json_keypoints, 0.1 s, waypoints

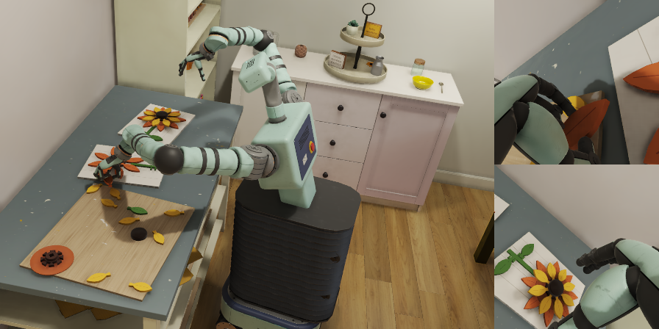R 516 -111 299, 0 0 -100, 100 0 0, 81, tips 13 -10 103, 18 89 104, 3 90 105. L 631 338 36, 1 1 -100, -73 -69 -1, 17, tips 14 -19 90, 14 -59 91, 5 -37 55. Base. Camera -250 1630 1173, 23 -80 -56, -94 -34 10
{"right": {"points": [516.7, -111.3, 419.3, 465.9, -111.3, 299.5, 566.5, -111.3, 299.1], "thumb": [12.7, -10.4, 103.3], "index": [17.8, 89.0, 104.3], "middle": [3.4, 89.6, 105.3]}, "left": {"points": [630.6, 336.7, 155.9, 618.0, 325.7, 35.6, 644.7, 350.9, 36.1], "thumb": [13.7, -18.7, 90.3], "index": [14.0, -59.2, 91.4], "middle": [5.3, -36.9, 54.9]}, "base": [0.0, 0.0, 0.000]}

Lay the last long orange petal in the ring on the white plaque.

{"right": {"points": [516.2, -111.3, 419.4, 465.8, -110.9, 299.4, 566.4, -110.9, 299.4], "thumb": [12.6, -10.3, 103.3]}, "left": {"points": [648.2, 228.2, 165.9, 638.9, 224.7, 45.7, 660.4, 231.4, 46.0], "thumb": [13.6, -21.8, 89.2], "index": [15.0, -55.6, 90.9], "middle": [5.2, -36.9, 55.7]}, "base": [-0.1, -0.5, 0.000]}
